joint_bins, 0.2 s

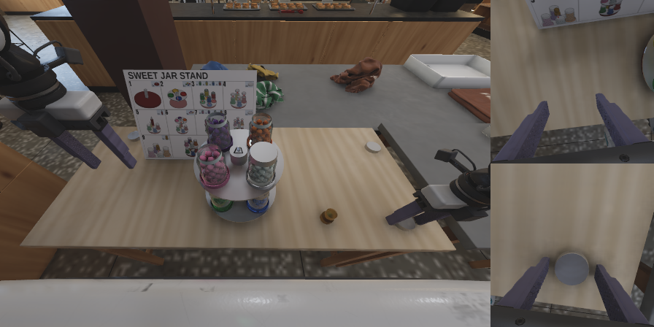R joints 99 99 -114 118 -98 77 20, 302 -468 18, 0 0 -100, 0 -100 0, 74. L joints 125 68 -114 118 -75 93 48, 381 316 189, 0 0 -100, 1 -100 0, 76. Torso joints 355. Base. Head 0 53. Camera 144 0 495, 60 0 -80, 0 -100 0

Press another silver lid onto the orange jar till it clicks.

127 128 127 128 128 127 128 147 128 128 128 128 128 128 128 151 128 128 128 128 128 128
